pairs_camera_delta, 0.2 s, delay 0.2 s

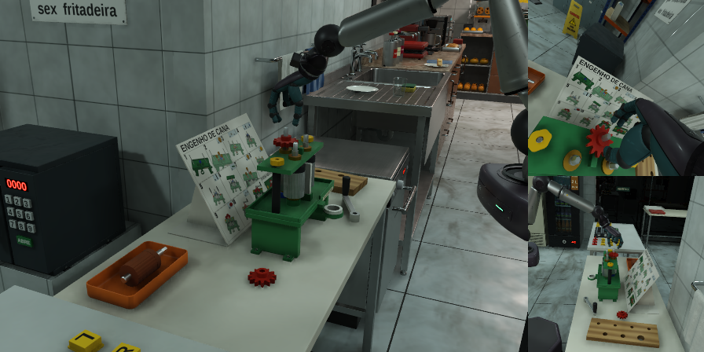R 58 -150 1322, -1 94 35, -78 -22 58, 43, tips 15 17 125, 24 75 125, 6 76 126, -10 41 60, -22 40 55. Base. Camera 1380, 1 -94 -34

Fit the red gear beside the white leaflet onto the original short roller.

position x=-7 y=-22 z=+41 rotation rx=+0.0 ry=+0.9 rz=+0.3 grip=+1 thumb thumb_x=+0 thumb_y=+0 thumb_z=+0 index index_x=+0 index_y=+1 index_z=+0 middle middle_x=+0 middle_y=-1 middle_z=+0 ring ring_x=+0 ring_y=-1 ring_z=+4 little little_x=+0 little_y=+0 little_z=+3
